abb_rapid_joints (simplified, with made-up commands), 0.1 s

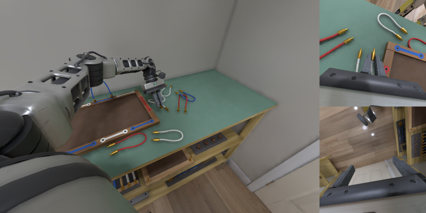R joints -3 135 6 132 -53 63 -109, 301 -290 1054, 0 0 -100, 56 83 0, 110. L joints 82 48 -100 50 -52 88 -114, 498 328 895, -21 -52 -83, -93 36 0, 11. Torso joints 419. Base. Head 35 41. Camera 109 49 1300, 61 44 -66, 58 -81 0
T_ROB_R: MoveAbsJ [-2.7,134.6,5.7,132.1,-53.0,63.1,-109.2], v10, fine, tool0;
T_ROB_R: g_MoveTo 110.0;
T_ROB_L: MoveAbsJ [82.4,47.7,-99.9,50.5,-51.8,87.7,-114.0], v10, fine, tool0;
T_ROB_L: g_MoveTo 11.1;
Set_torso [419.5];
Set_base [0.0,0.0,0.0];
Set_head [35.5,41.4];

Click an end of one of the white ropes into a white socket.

T_ROB_R: MoveAbsJ [-2.7,134.5,5.6,132.1,-53.1,63.2,-109.3], v10, fine, tool0;
T_ROB_L: MoveAbsJ [88.9,50.8,-100.4,58.4,-55.5,88.8,-105.4], v400, fine, tool0;
T_ROB_L: g_MoveTo 0.1;
